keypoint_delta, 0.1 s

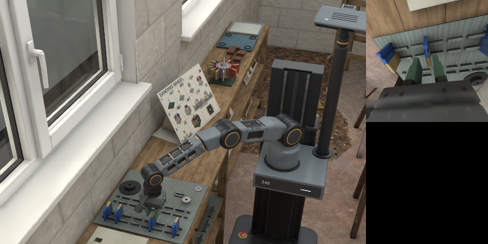R -119 1348 1479, -1 100 -1, -95 -1 31, 27. Base. Camera 1437, 0 53 85, 100 0 0

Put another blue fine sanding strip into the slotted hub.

R499516505475499508525499492
